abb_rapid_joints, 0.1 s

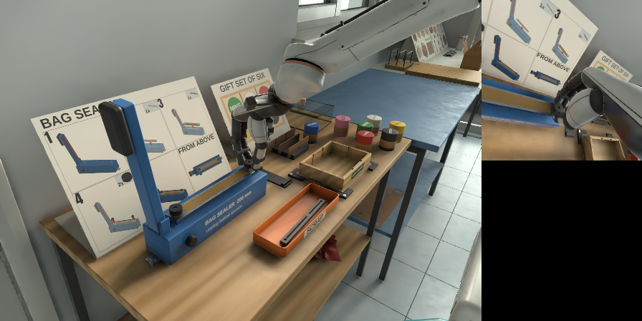R joints -14 17 107 -49 33 54, 686 107 804, 1 0 -100, 96 -28 1, 18, tips 20 42 177, 34 82 179, 9 81 177, -14 61 80, -31 60 72. Torso joints 346. Camera 230 710 1222, 55 -68 -49, -77 -63 2
MoveAbsJ [-14.3,17.4,106.6,-48.9,33.3,53.6], vmax, fine, tool0;
g_MoveTo 18.4;
Set_thumb [20.2,41.7,177.1];
Set_index [34.3,81.7,178.7];
Set_middle [8.8,81.1,177.3];
Set_ring [-14.1,61.0,79.7];
Set_little [-31.5,59.8,72.2];
Set_torso [345.8];

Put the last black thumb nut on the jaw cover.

MoveAbsJ [-14.3,17.6,106.6,-49.1,33.3,53.7], vmax, fine, tool0;
g_MoveTo 19.9;
Set_thumb [20.1,41.2,176.9];
Set_index [34.1,82.6,178.5];
Set_middle [8.7,82.0,177.1];
Set_ring [-14.2,61.3,79.5];
Set_little [-31.0,59.7,72.0];
